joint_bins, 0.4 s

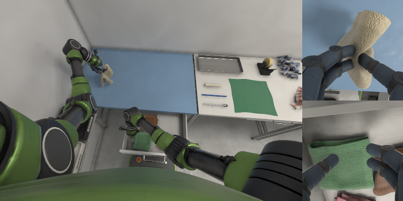R joints -53 16 58 31 -100 51, 289 147 748, 0 0 -100, 100 1 0, 40, tips 0 -29 146, 12 28 147, -12 28 147. L joints 26 35 65 42 -107 71, 654 411 969, 17 0 -98, 1 -100 0, 1, tips 0 15 144, 12 -4 146, -12 -3 145. Torso joints 707. Base. Head 6 63. Camera 97 9 1692, 45 4 -89, 10 -99 0

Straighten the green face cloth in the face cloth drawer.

125 133 102 124 143 112 81 128 128 128 128 128 128 128 128 128 128 128 128 128 128 128 0 128 128 128 128 128 128 128 128 128 128 128 128 128 128 128
